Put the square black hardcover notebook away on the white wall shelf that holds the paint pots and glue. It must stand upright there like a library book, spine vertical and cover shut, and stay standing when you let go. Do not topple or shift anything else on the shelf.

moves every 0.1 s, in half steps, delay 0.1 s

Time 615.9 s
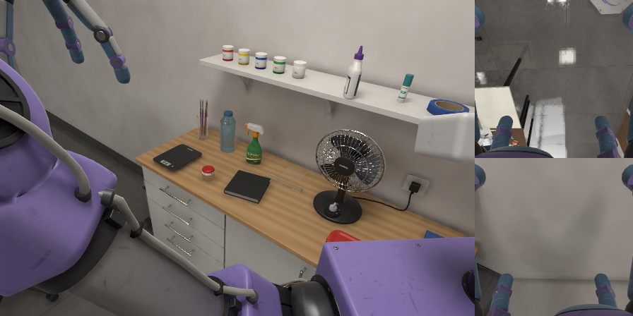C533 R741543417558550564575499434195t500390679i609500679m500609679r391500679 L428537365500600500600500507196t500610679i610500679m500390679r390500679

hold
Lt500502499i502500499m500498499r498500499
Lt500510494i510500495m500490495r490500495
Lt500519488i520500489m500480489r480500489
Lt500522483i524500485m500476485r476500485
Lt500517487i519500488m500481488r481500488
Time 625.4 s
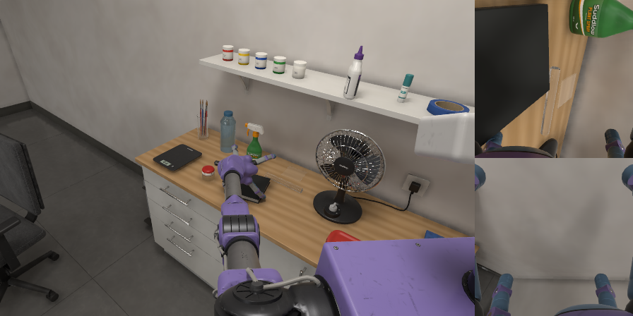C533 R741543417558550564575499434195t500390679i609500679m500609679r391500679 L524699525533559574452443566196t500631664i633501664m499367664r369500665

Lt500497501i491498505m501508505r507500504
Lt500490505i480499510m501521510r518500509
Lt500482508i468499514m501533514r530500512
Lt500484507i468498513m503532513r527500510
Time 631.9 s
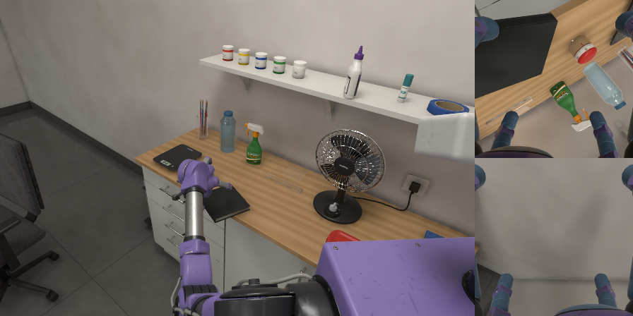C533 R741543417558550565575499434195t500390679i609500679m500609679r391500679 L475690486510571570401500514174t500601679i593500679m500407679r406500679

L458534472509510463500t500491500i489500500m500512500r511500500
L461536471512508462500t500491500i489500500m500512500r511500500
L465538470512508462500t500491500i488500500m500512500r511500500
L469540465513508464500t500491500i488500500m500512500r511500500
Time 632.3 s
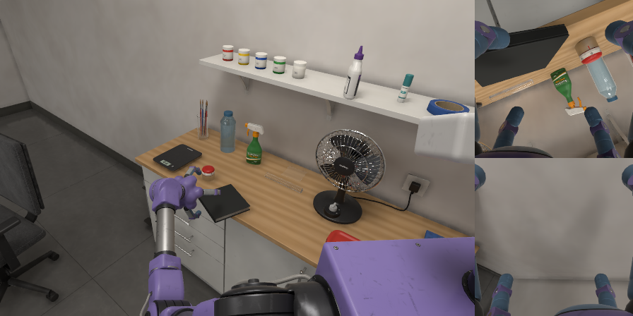C533 R741543417558550565575499434195t500390679i609500679m500609679r391500679 L468697480532560573405524521147t500588679i579500679m500422679r420500679

L472540462513506464500t500491500i488500500m500512500r511500500
L476544457513504464500t500490500i488500500m500512500r512500500
L482544457513502464500t500490500i488500500m500512500r512500500
L490544459513502464500t500491500i488500500m500512500r512500500
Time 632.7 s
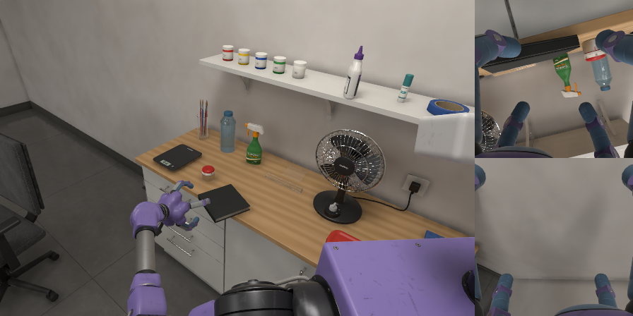C533 R741543417558550565575499434195t500390679i609500679m500609679r391500679 L463704472548543576415545528120t500576679i564500679m500437679r434500679

L497542463513504464500t500489500i488500500m500512500r512500500
L509542471513504464500t500488500i488500500m500512500r513500500
L523542480515502465500t500488500i495500500m500505500r512500500
L539538489515502467500t500487500i494500500m500505500r506500500
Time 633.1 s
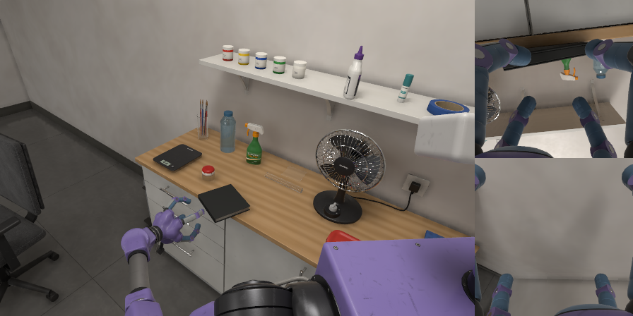C533 R741543417558550565575499434195t500390679i609500679m500609679r391500679 L464713465558522579430562535091t500561679i550500679m500451679r449500679

L546534500515502471500t500487500r504500500
L546522514510502480500t500497499i495500499m500505499r506500499
L542512528505500489500t500490496i482500494m500518494r518500494
L539502537t500495499i495500499m500505499r505500499
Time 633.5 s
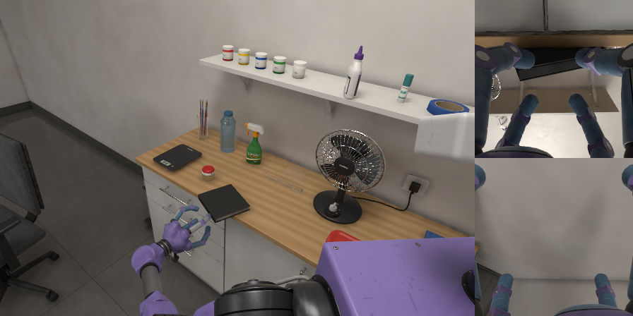C533 R741543417558550564575499433195t500390679i609500679m500609679r391500679 L474718467561503579443571542069t500548678i541500677m500460677r461500678

L536502540t500488497i488500496m500511496r511500496
L533500542t500502501i506500502m500494502r493500502
L531500541t500503502i509500503m500491503r490500503
L528500538r489500503
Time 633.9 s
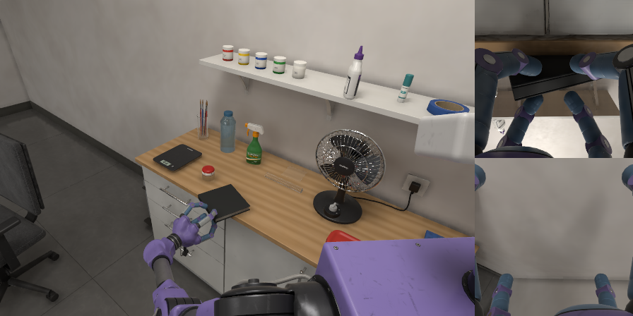C533 R741543417558550564575499433195t500390679i609500679m500609679r391500679 L482718476561503579443571542064t500544678i539500677m500461677r461500678

L523500532
L518500522
L512500514
hold
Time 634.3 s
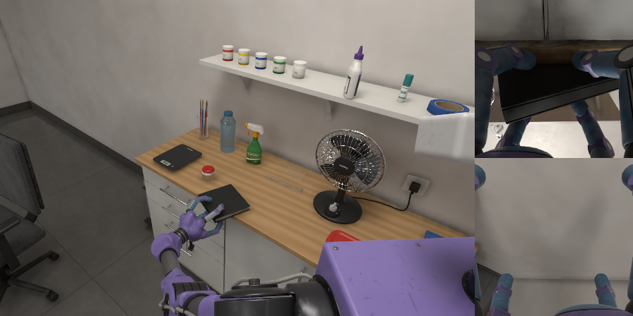C533 R741543417558550564575499433195t500390679i609500679m500609679r391500679 L486718481561503579443571542070t500545679i544500679m500456679r456500679

L501500503
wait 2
Lt500495500i495500500m500505500r505500500
hold
Lt500495500i494500500m500505500r505500500
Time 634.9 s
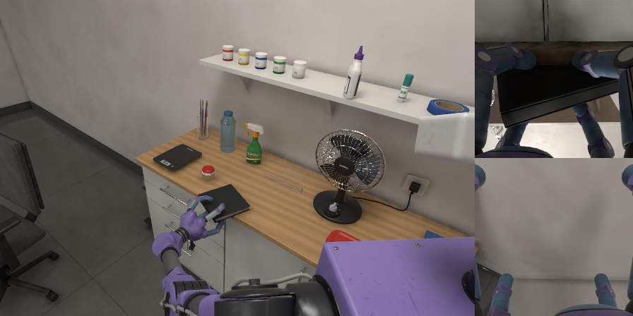C533 R741543417558550564575499434195t500390679i609500679m500609679r391500679 L486718481561503579443571541068t500544679i543500679m500457679r456500679

Lt500495500i494500500m500505500r505500500
Lt500495500i494500500m500505500r505500500
Lt500495500i494500500m500505500r505500500
Lt500495500i494500500m500505500r505500500
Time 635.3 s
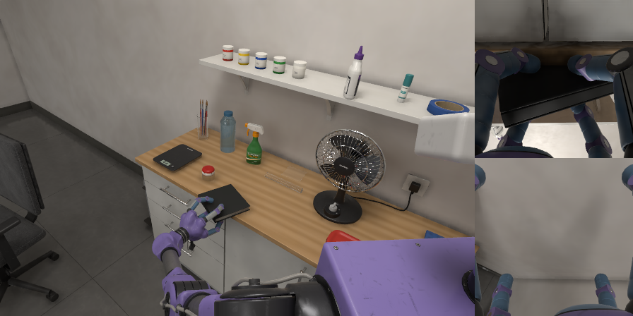C533 R741543417558550564575499434195t500390679i609500679m500609679r391500679 L486718481561503579443571541054t500536679i536500679m500463679r463500679

Lt500495500i494500500m500505500r505500500
Lt500495500i494500500m500505500r505500500
Lt500495500i494500500m500506500r505500500
Lt500495500i499500499m500506500r505500500
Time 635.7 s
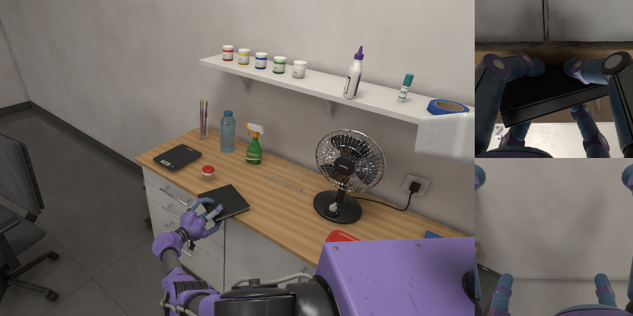C533 R741543417558550564575499434195t500390679i609500679m500609679r391500679 L486718481561503579443571541041t500530679i529500680m500469679r469500679

Lt500495498i491499496m500508497r508500497
Lt500486492i477499487m501522488r522500488
Lt500477486i465499478m501534478r533501479
L498492499t500475484i464498476m502535476r534503477
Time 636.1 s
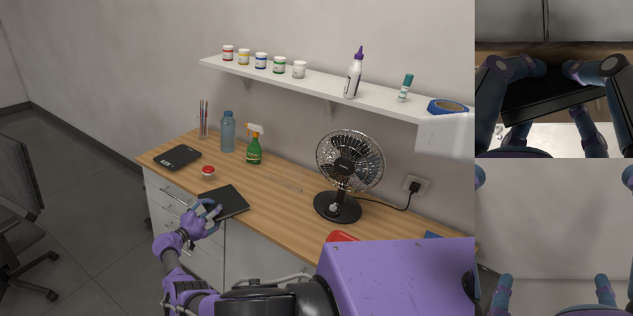C533 R741543417558550564575499434195t500390679i609500679m500609679r391500679 L486718481561503579443571541035t500527679i526502678m498473679r473498678

L496478499500502500500t500477486i470494481m506532479r532506480
L493456502496504501500i473491483r531508480
L490432505489508501500i474490483m508531480r531510480
L491408510483510501500i474487483r531511480
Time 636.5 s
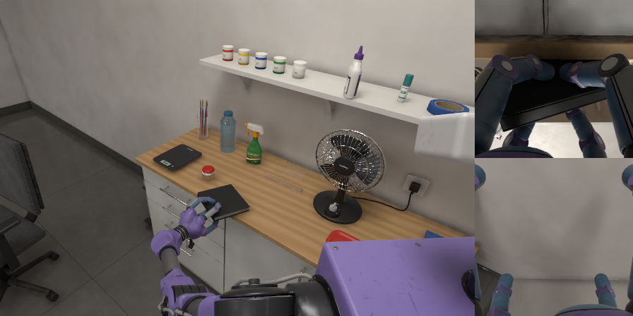C533 R741543417558550564575499434195t500390679i609500679m500609679r391500679 L485715481562505578443572540028t500524676i519507675m496476676r476494676

L490392512477510501500
L496386513472510502500i474485484r531513480
L504384514470506503500
L517386514468502502500i474483483m508531480r531515479
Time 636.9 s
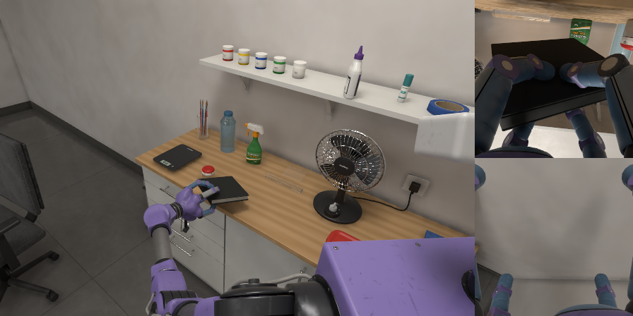C533 R741543417558550564575499434195t500390679i609500679m500609679r391500679 L484695483567519572444577531028t500524676i519507675m497476676r476494676

L528388511468500501500
L536390511469498499500i474482484r531517479
L543394509470494495500t499479487i474481483
L548394509471492493500t499479487i474480483m509531479r531518478
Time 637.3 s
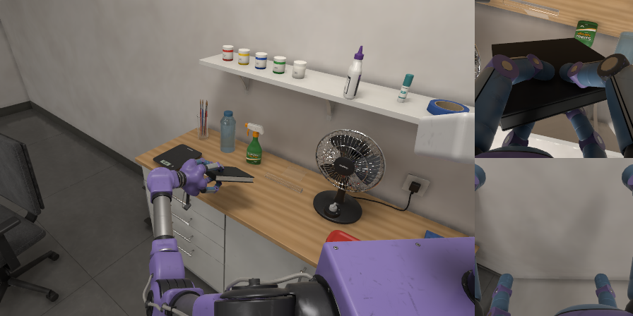C533 R741543417558550564575499433195t500390679i609500679m500609679r391500679 L490670486565539565442581509028t500524676i519507675m496476676r476495676

L549396505473490492500
L549394503474488488500t499479487i474478483m510531479r531520478
L551396499475486486500
L548396494476486484500t499479488i475477483r531521478
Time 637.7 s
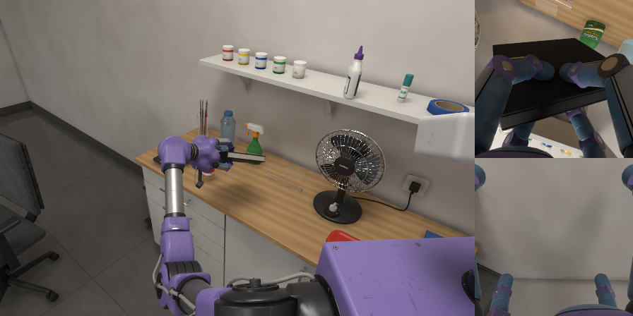C533 R741543417558550564575499433195t500390679i609500679m500609679r391500679 L500648487562548561448584487028t500524676i519506675m496476676r476495676

L547396490477484480500t499479488i474476483m511531479r531522478
L545396485479482479500
L546398481481482479500t499479487i474476482r532522477
L545400476481482479500t499479487m512531479
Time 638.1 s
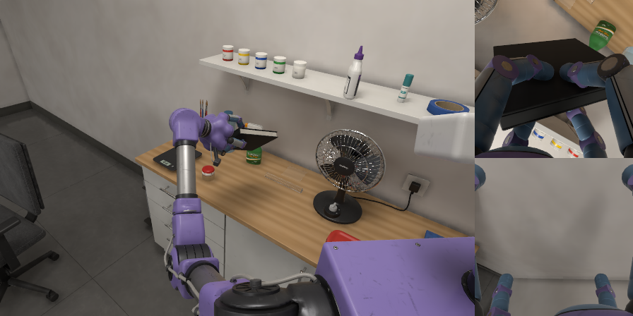C533 R741543417558550564575499433195t500390679i609500679m500609679r391500679 L509627484561551561461586466028t500524676i519506676m496476676r476496676

L546400473482482478500t499479487
L547400471482480478500t499479487m513532478
L548400473483480480500t499479487
L550400476485480481500t498479487
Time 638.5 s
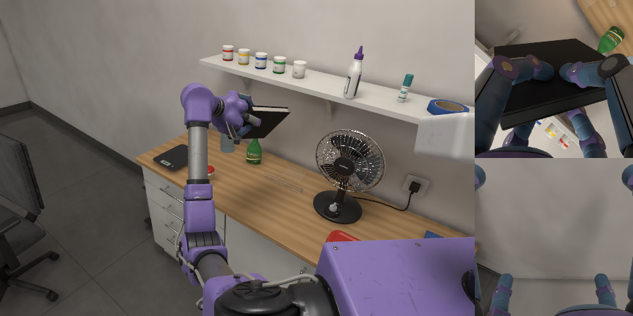C533 R741543417558550564575499433195t500390679i609500679m500609679r391500679 L518609479559551562478585452028t500524676i519506676m496476676r476496676

L550402480486478479500t498479487m514532478
L553404485486478477500t498479487
L557404493489478476500t498479487
L560406502489480474500t498479487m515532478
